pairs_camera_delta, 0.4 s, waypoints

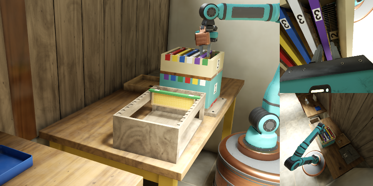R 349 -209 1628, -3 95 32, 89 17 -43, 27. Camera 609, 3 -95 -32

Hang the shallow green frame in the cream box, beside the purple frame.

position x=-6 y=-47 z=-28 rotation rx=-0.1 ry=+3.2 rz=+1.0
